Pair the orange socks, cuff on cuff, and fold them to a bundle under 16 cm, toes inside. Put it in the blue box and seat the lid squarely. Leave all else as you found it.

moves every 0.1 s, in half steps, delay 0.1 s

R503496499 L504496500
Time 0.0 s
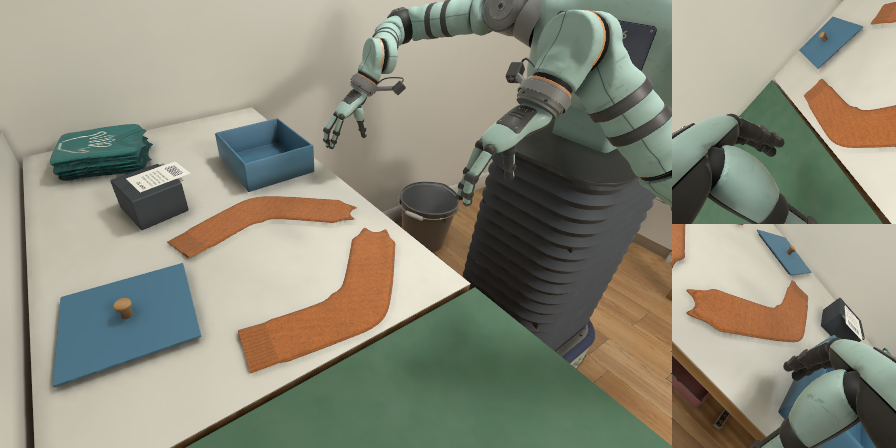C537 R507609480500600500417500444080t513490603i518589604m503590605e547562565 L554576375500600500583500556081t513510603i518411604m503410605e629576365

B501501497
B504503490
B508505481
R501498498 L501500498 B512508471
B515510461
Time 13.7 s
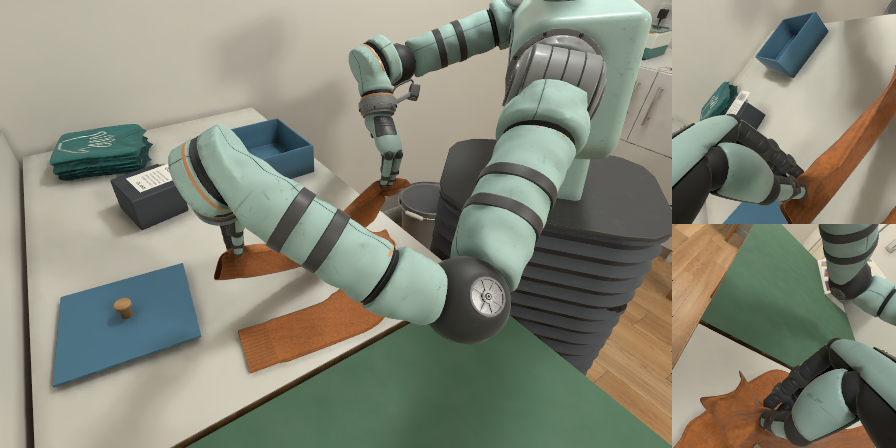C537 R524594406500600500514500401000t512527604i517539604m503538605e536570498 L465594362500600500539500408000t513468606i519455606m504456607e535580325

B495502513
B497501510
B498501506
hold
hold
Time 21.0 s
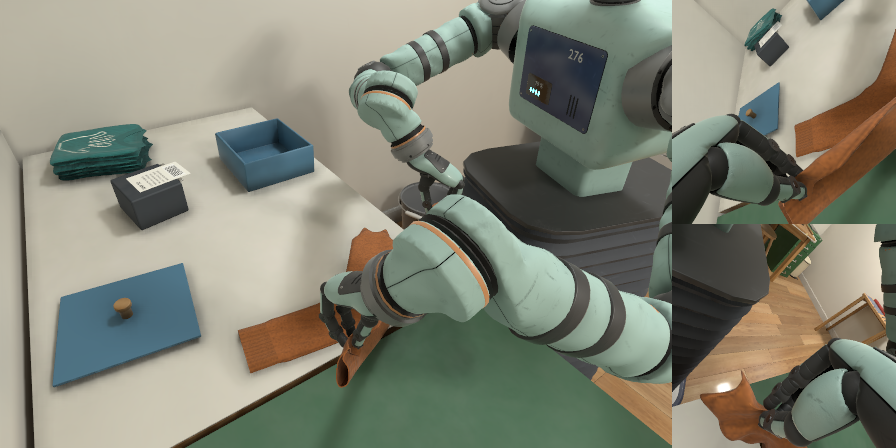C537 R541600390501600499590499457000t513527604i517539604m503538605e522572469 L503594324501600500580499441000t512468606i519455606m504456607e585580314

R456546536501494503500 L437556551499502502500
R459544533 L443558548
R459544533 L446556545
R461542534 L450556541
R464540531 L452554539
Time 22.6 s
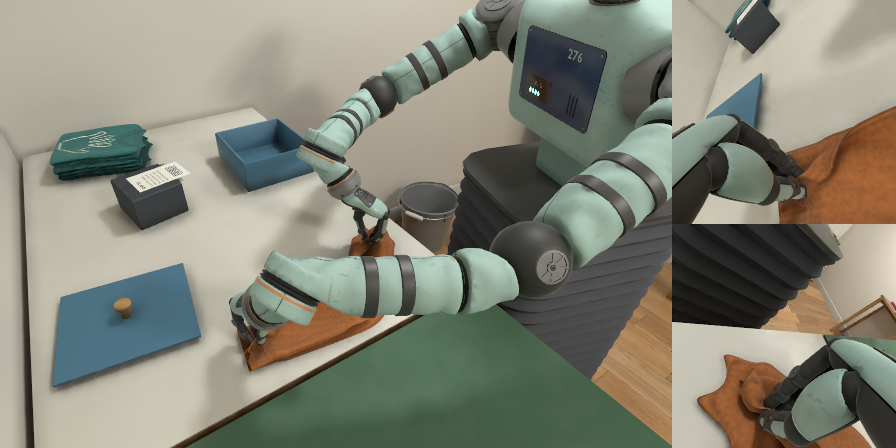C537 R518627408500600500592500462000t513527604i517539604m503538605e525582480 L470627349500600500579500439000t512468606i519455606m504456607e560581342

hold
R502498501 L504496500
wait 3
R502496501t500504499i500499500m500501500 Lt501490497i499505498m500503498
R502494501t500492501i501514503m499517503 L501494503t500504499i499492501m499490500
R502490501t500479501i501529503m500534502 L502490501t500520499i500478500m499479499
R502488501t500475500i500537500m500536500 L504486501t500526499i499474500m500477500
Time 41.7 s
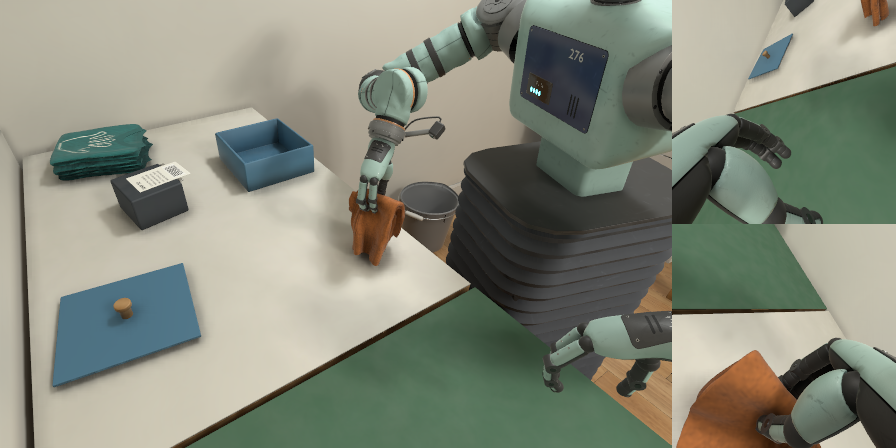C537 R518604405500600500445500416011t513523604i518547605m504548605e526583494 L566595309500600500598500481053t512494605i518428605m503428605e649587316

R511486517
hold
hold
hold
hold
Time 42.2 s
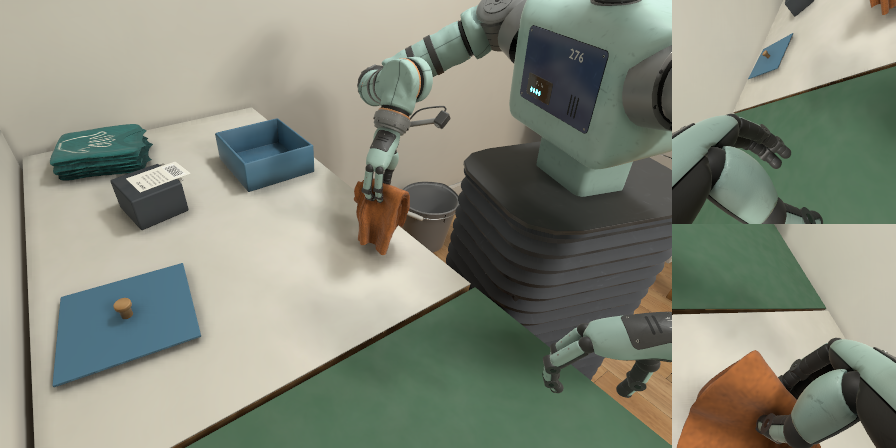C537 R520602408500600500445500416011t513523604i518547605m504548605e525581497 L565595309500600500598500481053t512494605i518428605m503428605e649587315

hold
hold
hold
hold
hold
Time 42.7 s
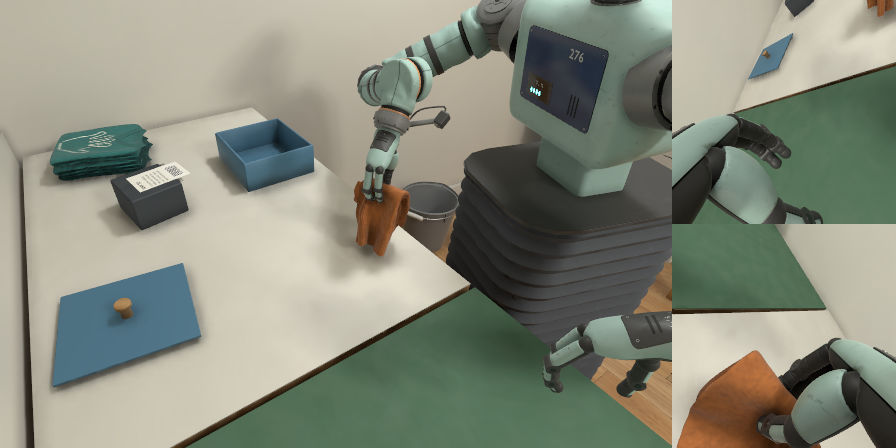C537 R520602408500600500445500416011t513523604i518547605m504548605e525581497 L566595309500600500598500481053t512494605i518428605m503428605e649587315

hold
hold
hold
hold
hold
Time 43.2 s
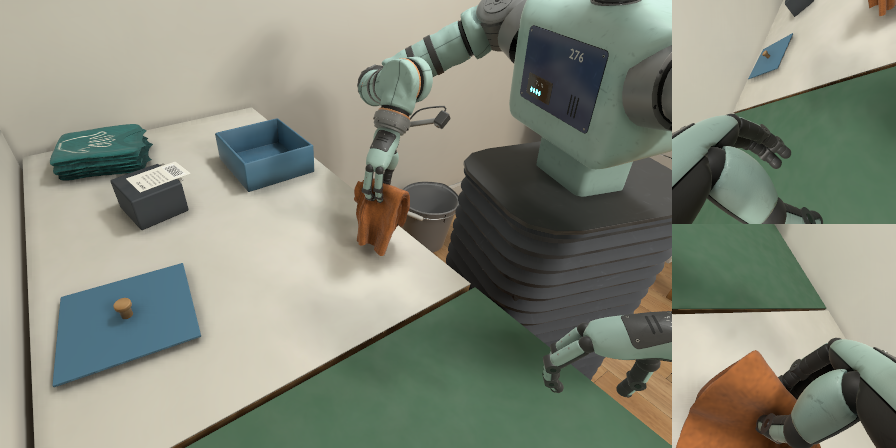C537 R520602408500600500445500416011t513523604i518547605m504548605e525581497 L566595309500600500598500481053t512494605i518428605m503428605e649587315

R500512500
R496528494
R489540483
R482546474
R477544465
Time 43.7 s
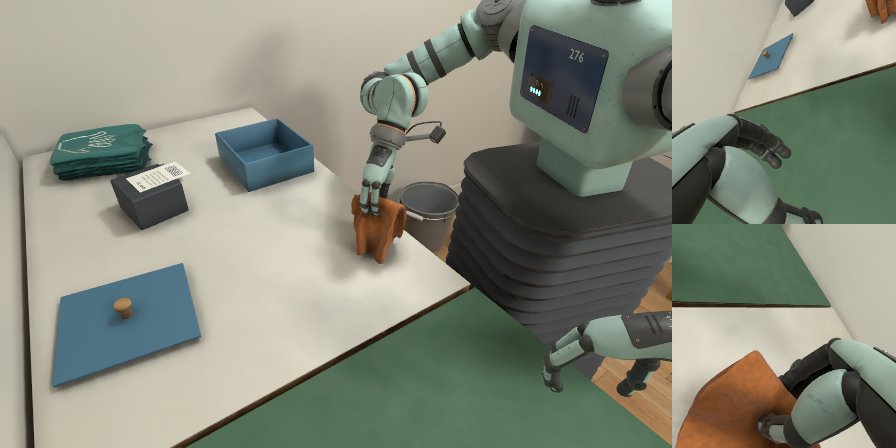C537 R518609405500600501445501416011t513523604i518547605m504548605e527585496 L566595309500600500598500481053t512494605i518428605m503428605e649587315

R475540460
R472534457
R469530453
R468526451
R469524453
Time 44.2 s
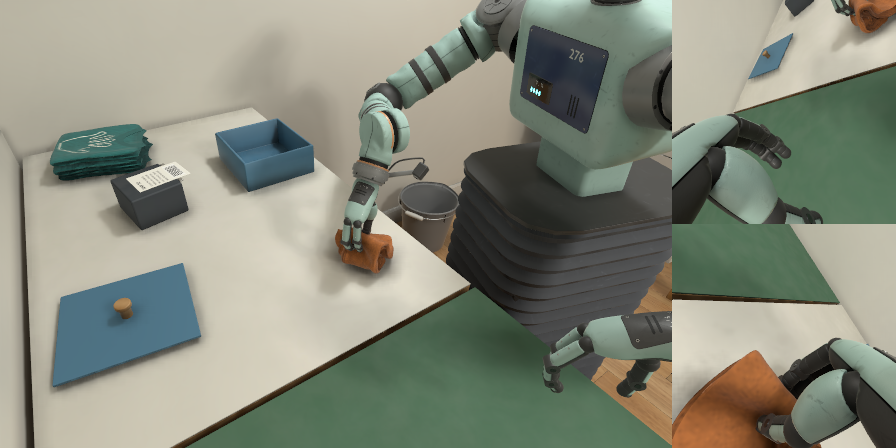C537 R510620392501600501445501416011t513523604i518547605m504548605e529588486 L566595309500600500598500481053t512494605i518428605m503428605e649587315

R475518460
R481512471497502501500
R491504486
hold
hold
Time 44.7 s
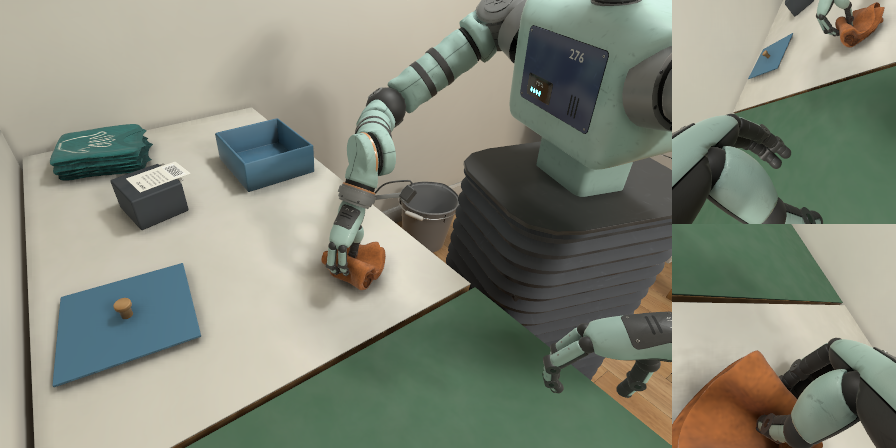C537 R505624384501600500445501417011t513523604i518547605m504548605e529588477 L566595309500600500598500481053t512494605i518428605m503428605e649587316

hold
Rt501507499i499495499m500498499
R502494501t500498501i500506502m500508502
Rt500480502i500527503m499525503
R501496503t500469499i500538499m500537500
Rt500468497i500536496m500530499
R501494503500498500500t501474494i500520495m500520497
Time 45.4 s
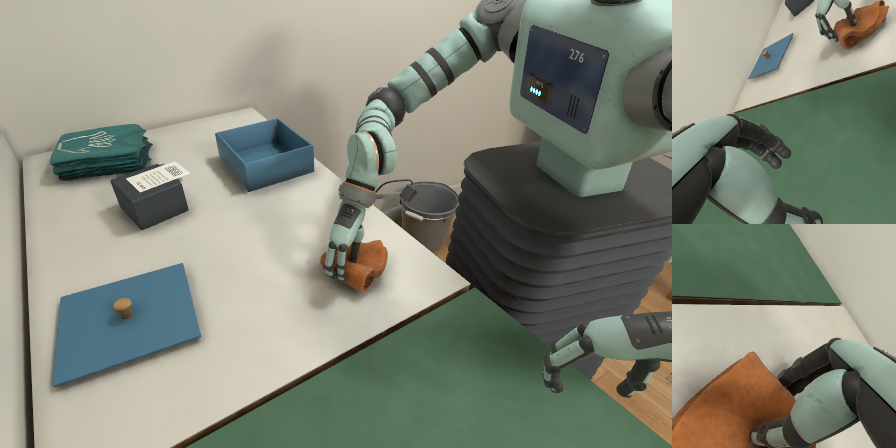C537 R505624384500600500445500417048t513509606i518569609m503569608e529587476 L566595309500600500598500481053t512494605i518428605m503428605e649587315

R503480503500494500500t501482494m500510498
R504464506499488502500t500496499
R503458508499478502500t500503501i500503499
R505460508500468500500t499506502
R505470508500464500500
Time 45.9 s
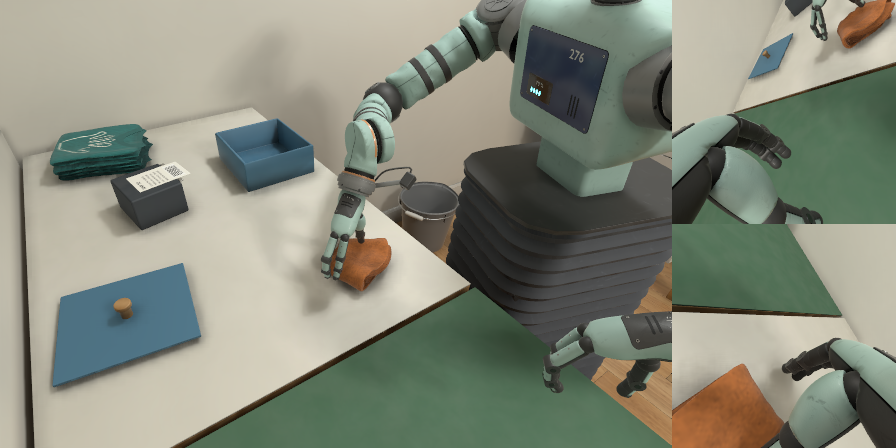C537 R505618385499600500453500412080t513485602i518586605m503589605e527584478 L566595309500600500598500481053t512494605i518428605m503428605e649587316

R505484508500464500500t500502501
R505490508500464500500
R506492507498464499500
R506494507498464499500
R503494508500464500500
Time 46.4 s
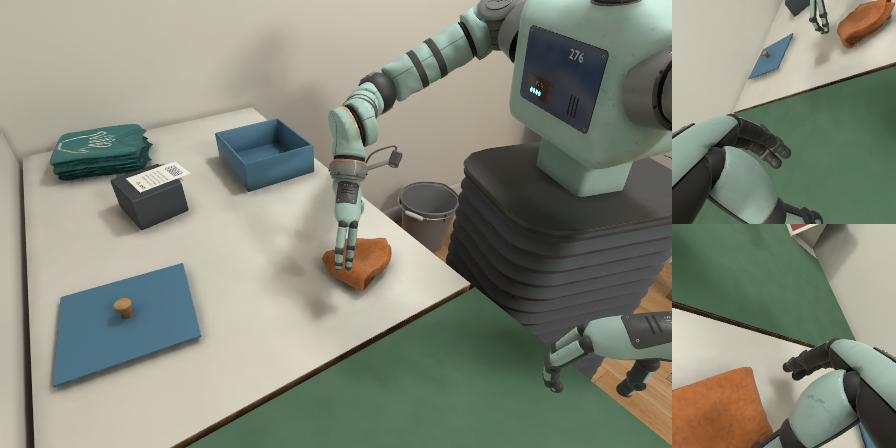C537 R506614386499600500487499401080t513489603i518588605m503590605e524580480 L566595309500600500598500481053t512494605i518428605m503428605e649587316

R503494508500462500500
R505492508500462500500
R505492508500464500500
R506494507500464500500
R506494507500464500500
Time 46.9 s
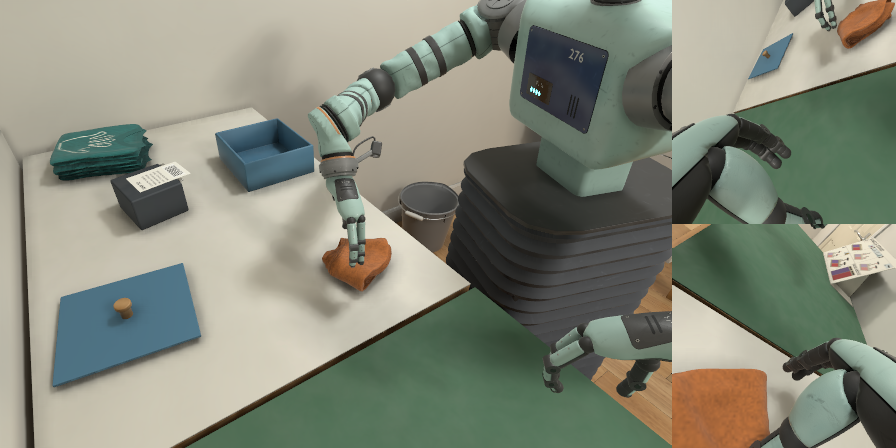C537 R507613388499600499522499403080t513489603i518588605m503590605e523578479 L566595309500600500598500481053t512494605i518428605m503428605e649587316

R505494508502464501500
R505498508502464501500
R506498507500464500500
R506498507500464500500
R505502508500464500500
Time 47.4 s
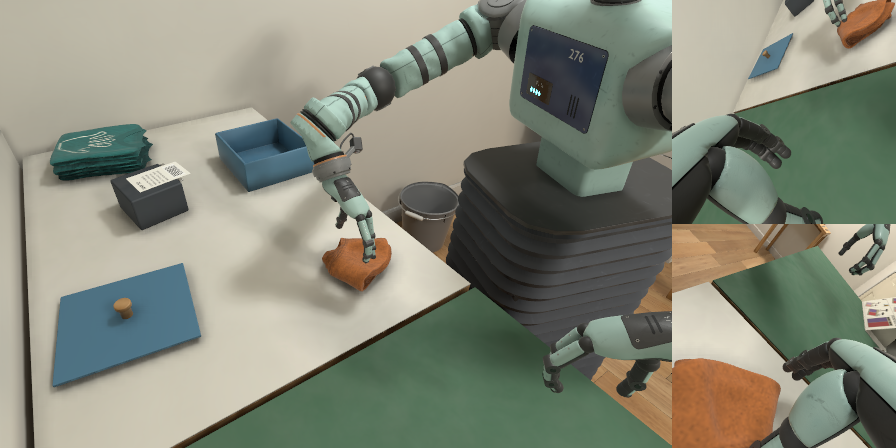C537 R508613389499600499555500416080t513489603i518588605m503590605e522575474 L566595309500600500598500481053t512494605i518428605m503428605e649587316

R505504508500464500500
R503504508500464500500
R506504507500468500500
R506504507502474501500
R502502505502484501500
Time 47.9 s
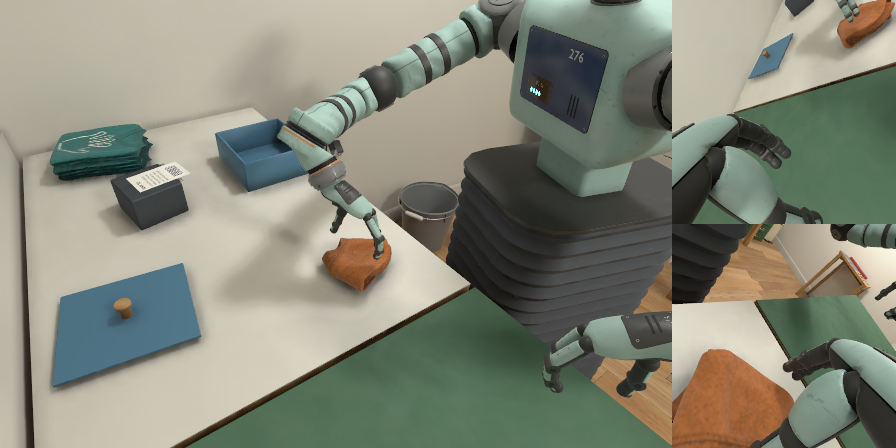C537 R509614391500600499580499439080t513489603i518588605m503590605e523573467 L566595309500600500598500481053t512494605i518428605m503428605e649587316

hold
hold
R503512503
R502528505
R502542507
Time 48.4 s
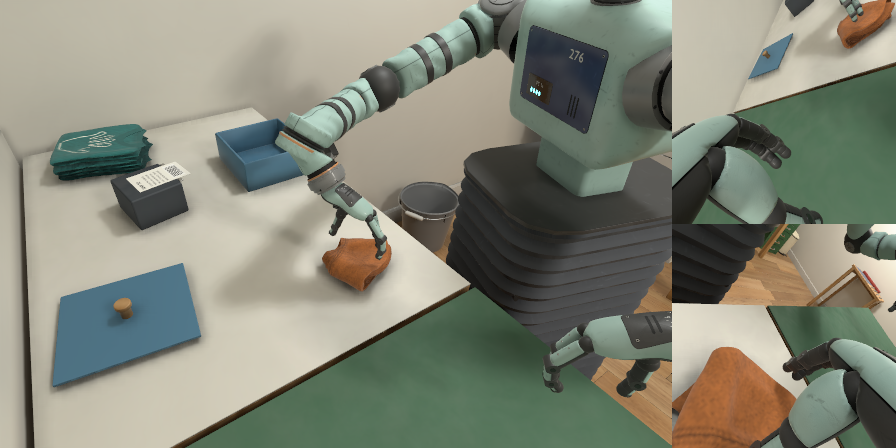C537 R509616391500600500584500445080t513489603i518588605m503590605e523573465 L566595309500600500598500481053t512494605i518428605m503428605e649587316

R502550507
R502546507
R500534504
R501518503
hold
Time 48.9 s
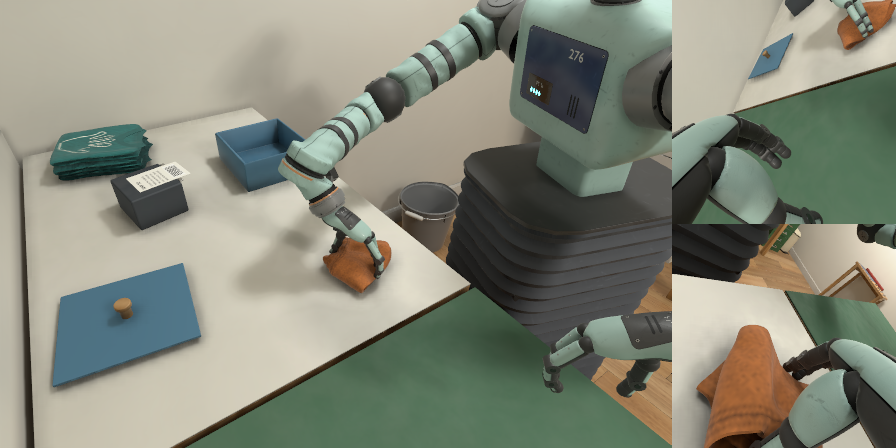C537 R509629392500600500584500445080t513489603i518588605m503590605e526578464 L566595309500600500598500481053t512494605i518428605m503428605e649587316

hold
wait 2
Ri500501499
hold
Rt500504501i500496501m500495500
R501498503t500510501i500490500m500489500
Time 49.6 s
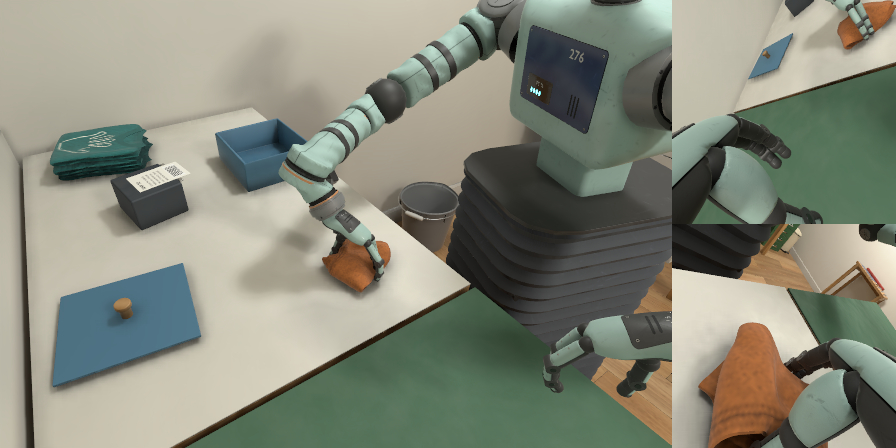C537 R509630392500600500584500445080t513489603i518587605m503590605e527578463 L566595309500600500598500481053t512494605i518428605m503428605e649587315

R501500503t500511501i500489500m500487500
Rt500514500m500487500
Rt500512500i500491499m500488500
Rt500513500i500488500m500488500
Rt500514500i500487500m500488500
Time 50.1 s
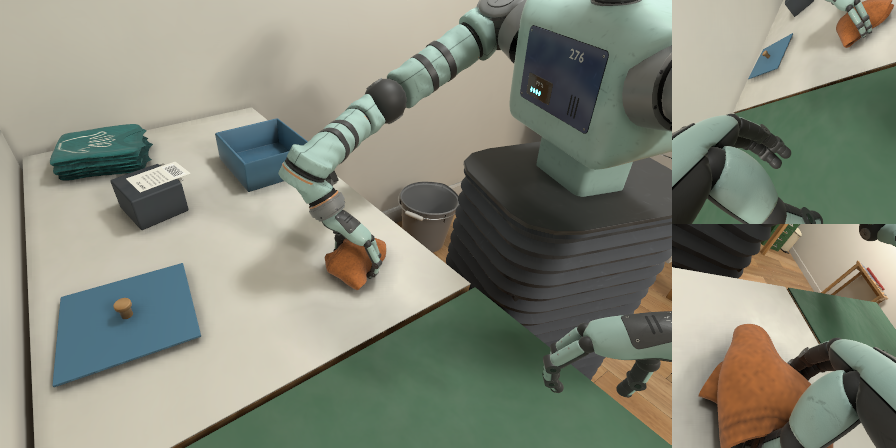C537 R509630392500600500584500445055t513506604i518573605m503573605e527578463 L566595309500600500598500481053t512494605i518428605m503428605e649587316

Rt500513500i500487500m500488500
Rt500511500i500488500m500488500
Rt500510500i500488500m500488500
Rt500510500i500488500m500488500
Rt500511500i500494500m500492500
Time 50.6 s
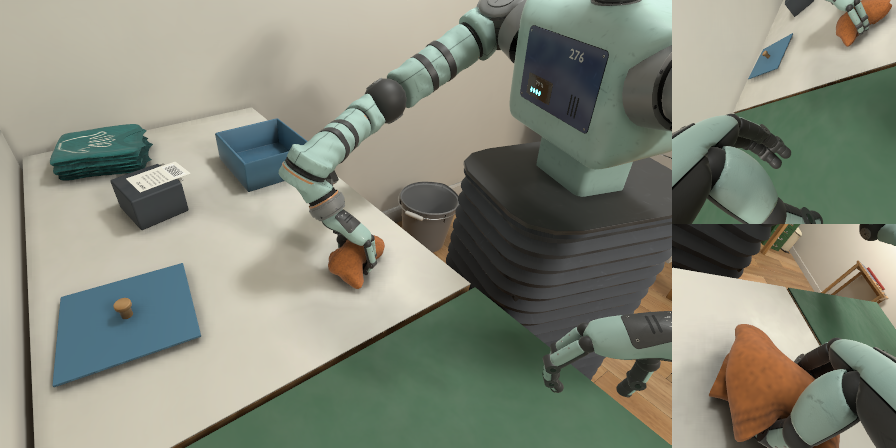C537 R509630392500600500584500445025t513519605i518556606m503556605e527578463 L566595309500600500598500481053t512494605i518428605m503428605e649587316

Rt500511500i500493500m500494500
Rt500504499i500495499m500497499
Rt501510497i500490498m500494498
Rt501515495i499487496m500491497
hold
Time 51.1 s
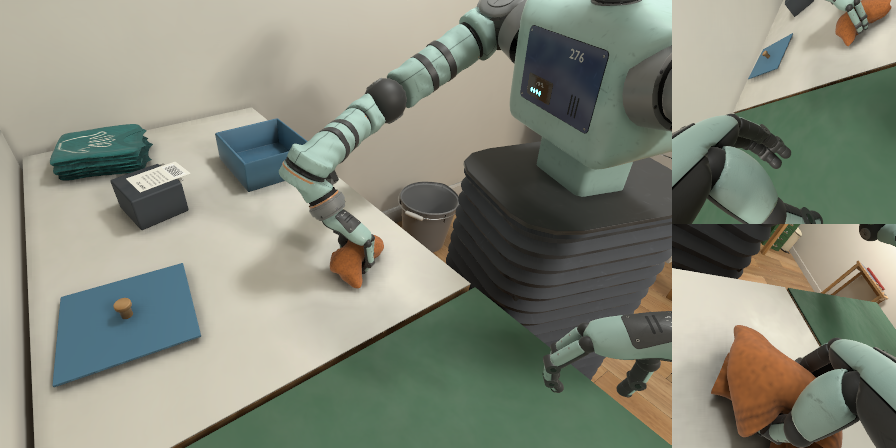C537 R509630392500600500584500445016t513523605i518551606m503552606e527578463 L566595309500600500598500481053t512494605i518428605m503428605e649587315

hold
R500494504
R500482506
R500466506t502514497
R500450506
R499438508
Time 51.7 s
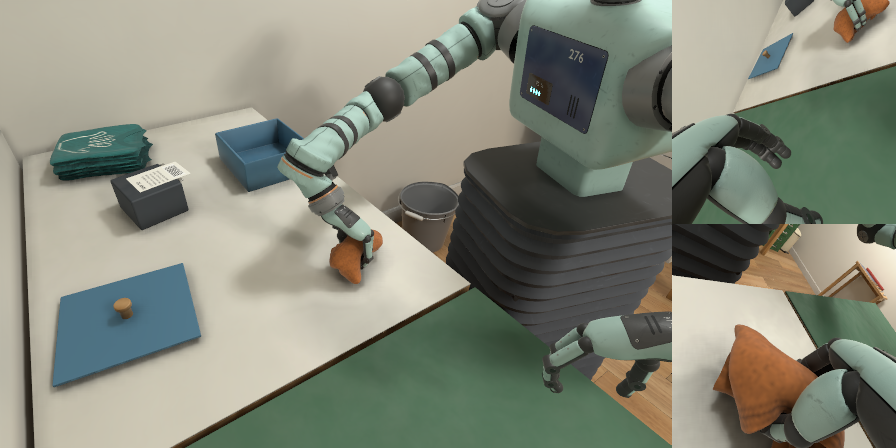C537 R509626393500600500584500445013t512524605i518549606m503550606e526577465 L565595309500600500598500481053t512494605i518428605m503428605e649587315

R498434510
R499434508
R499436508
R497442507
R499454508
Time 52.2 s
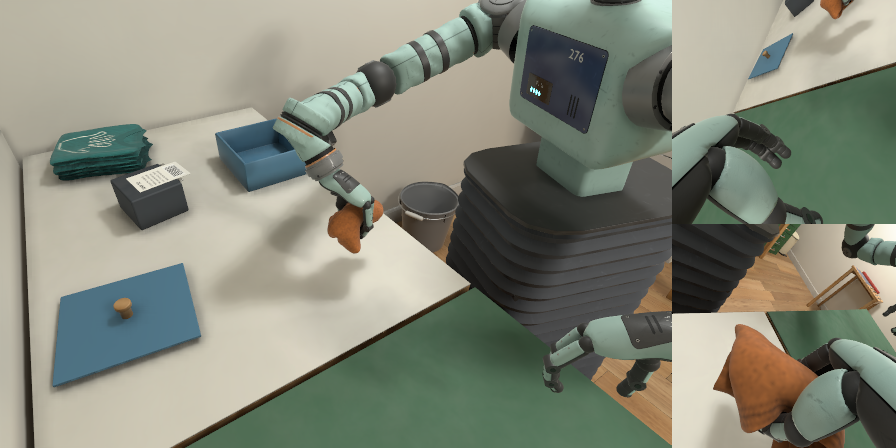C537 R508609394499600500584500445013t512524605i518549606m503550606e521570469 L566595309500600500598500481053t512494605i518428605m503428605e649587316

R500468506
R501482503
hold
R501498503
hold
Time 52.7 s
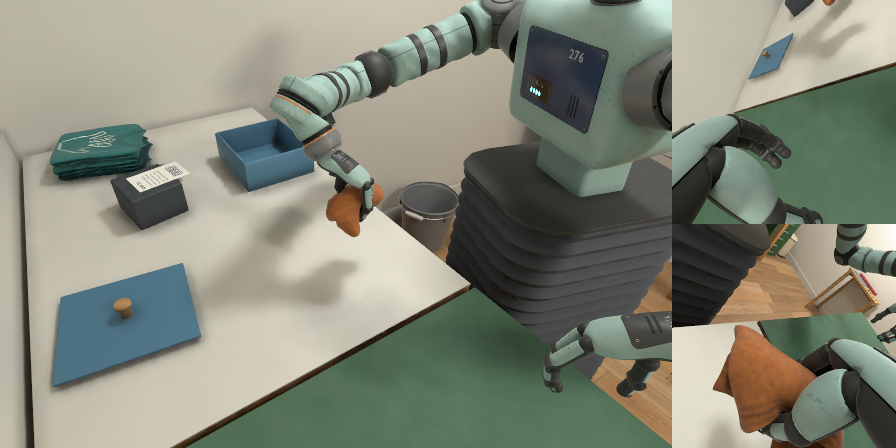C537 R508602395500600500584500445013t512524605i518549606m503550606e519566470 L566595309500600500598500481053t512494605i518428605m503428605e649587316

hold
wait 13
B500499498
B501498496
B501497493
B501495490
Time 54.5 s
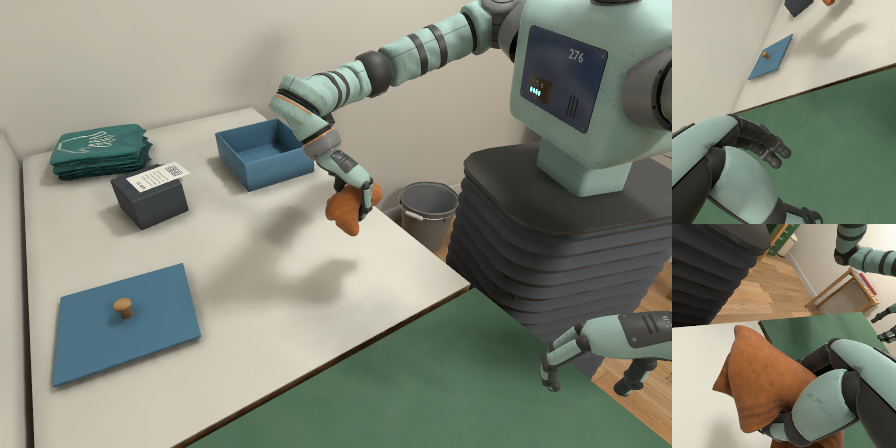C537 R507602396500600500583500445013t512524605i518549606m503550606e519567471 L565595310500600500598500480053t512494605i518428605m503428605e649587316

B501494488
B502494487
B502493486
B502493484
Rt502514496 B502493484
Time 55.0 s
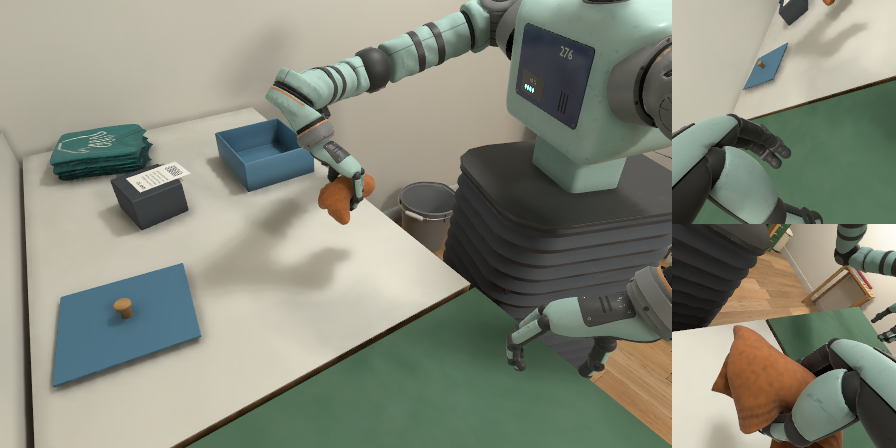C537 R504602404500600500581500441013t512524605i518549606m503550606e520567478 L557595316500600500597500475053t512494605i518428605m503428605e642587317

B502492484
B502492484
L501496503 B502493485
B502494487
R502498501500502500500 B502495489
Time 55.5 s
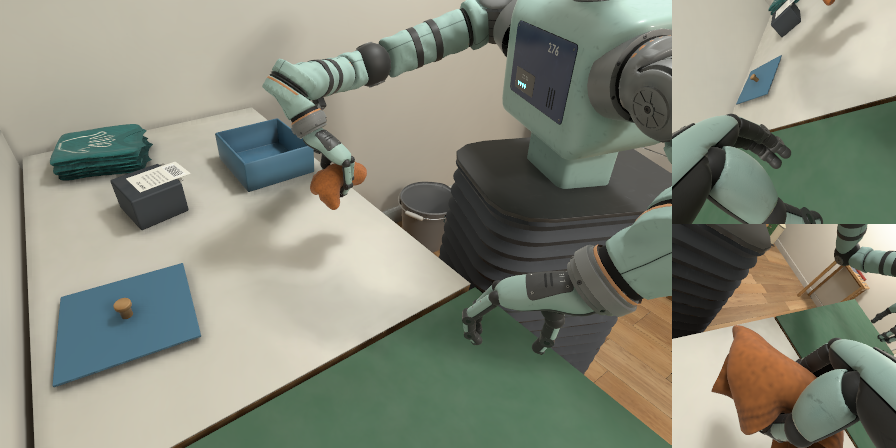C537 R501602416500600500577500436013t511524605i518549606m503550606e521567488 L548595324500600500595500470053t512494605i518428605m503428605e632587320

B501496491
R504496501 B501497493
B501498495
B501499497
B504498489
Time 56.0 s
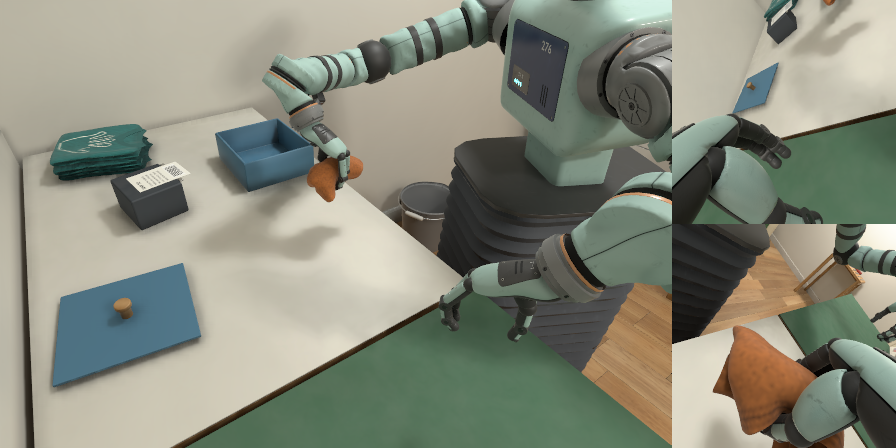C537 R499602421500600500574500433013t511524605i518549606m503550606e521567493 L543595328500600500594500466053t512494605i518428605m503428605e627587322

B511495473
B519493457
B524491446
B526489440
B525490443
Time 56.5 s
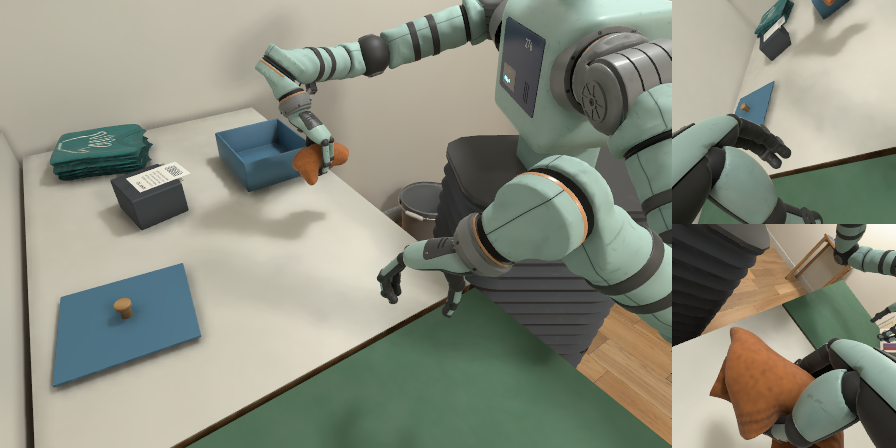C537 R490602438500600500565500424012t511524605i518549606m503550606e520567507 L522595340500600500589500455053t512494605i518428605m503428605e604587323

B521492452
B514494467
B506497485
hold
hold
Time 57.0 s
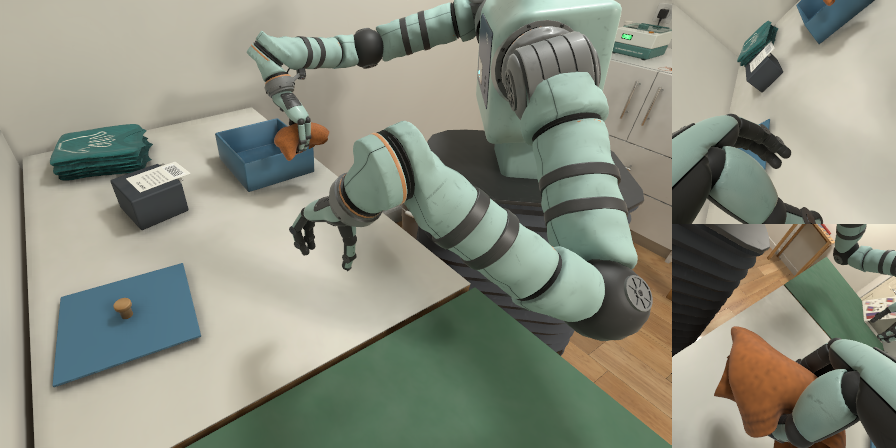C537 R480603461500600500553500415012t510524605i518549606m503550606e522567524 L497595359500600499582500442053t512494605i518428605m503428605e577587330

hold
hold
hold
hold
R504496501
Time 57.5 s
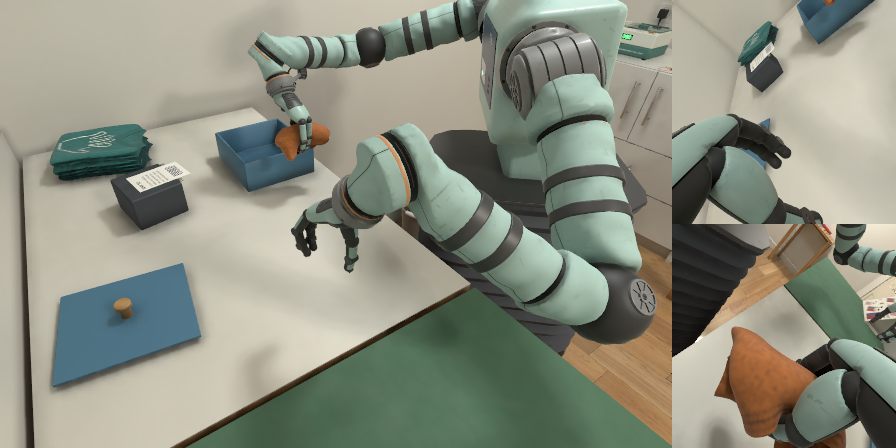C537 R481602460500600500553500415012t510524605i518549606m503550606e522567524 L498595358500600500582500442053t512494605i518428605m503428605e577587330

hold
hold
R492498514500512500500
R481498527500524500500
R474498533500530500500
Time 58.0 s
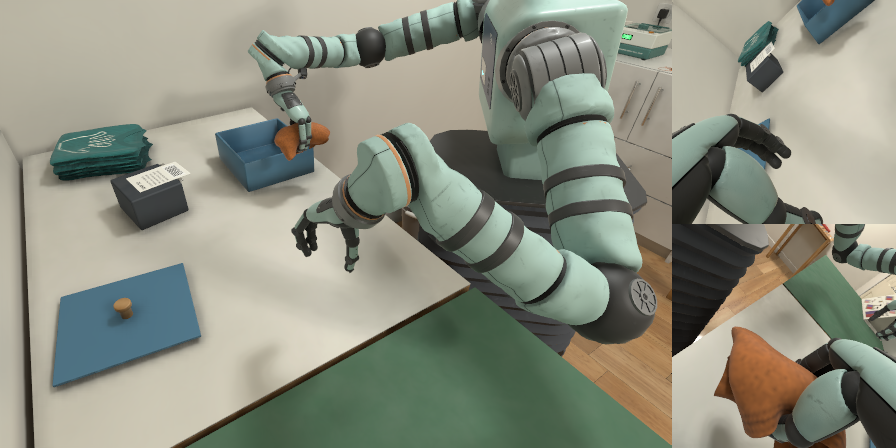C537 R480602461500600500550500414012t510524605i518549606m503550606e522567525 L498595358500600500582500442053t512494605i518428605m503428605e577587330

R473498537499532502500
R472498539499534502500
R471498536500534500500
R471498536500536500500
R470498538500536500500
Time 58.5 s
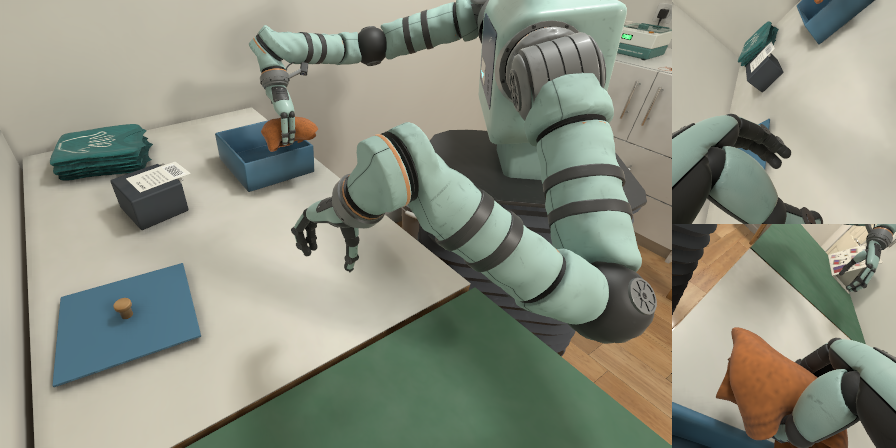C537 R471603471500600500522500402011t510525604i518548606m503549606e524568532 L498595358500600500582500442053t512494605i518428605m503428605e577587330

R470500538499536502500
R470500538499534502500
R472498539500534500500
R473498537500536500500
R471498536501534503500
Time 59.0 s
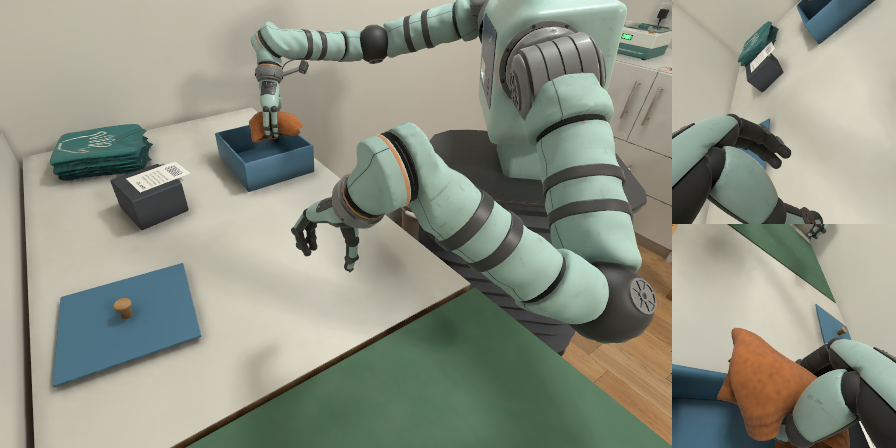C537 R463603481500600500488500401011t509525604i518548605m503549606e526568538 L498595358500600500582500442053t512494605i518428605m503428605e577587330

R470500538501534503500
R472512539500534500500
R474526533500532500500
R483546521499522502500
R496564509
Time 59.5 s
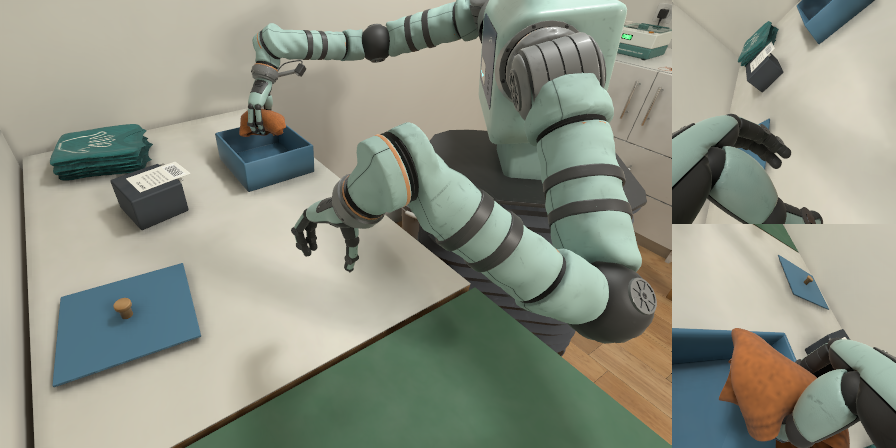C537 R454607491500600500457500410010t509525604i518548605m503549606e528569542 L498595358500600500582500442053t512494605i518428605m503428605e577587330

R501572503
R502568501
R502554501
R504540501
R504518501
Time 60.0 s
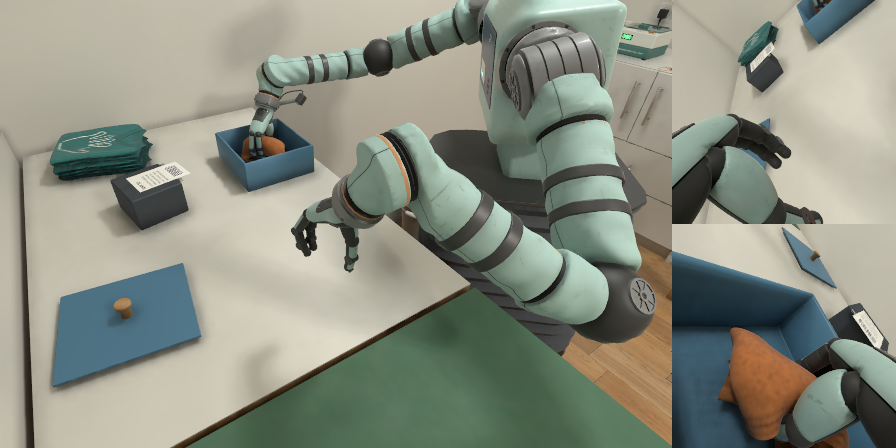C537 R453625492500600499454500411010t509525604i518548605m503549606e530577537 L498595358500600500582500442053t512494605i518428605m503428605e577587330

R504502501
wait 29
Rt504510498i500495498m501497499
R502496501t503498500i500506500m500508500 L502494501
Rt503486500i500520500m500516500
Rt503482500i500523500m500520499
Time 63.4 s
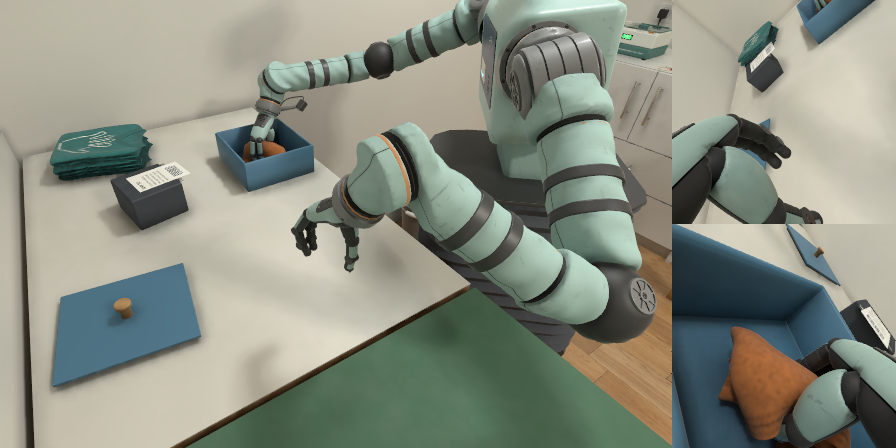C537 R453628492500600500454500411012t510525604i518549605m503551606e530578537 L498594358500600500582500442053t512494605i518428605m503428605e577587330

Rt502482500i500521499m500519499
R504494501i500511499m500512499 L501496503
R503484503t500496500i500503500m500504500 L486498503500496500500
R503470503500502500500i500499500 L466502504500488500500
R505450504t500502500 L439506502500482500500
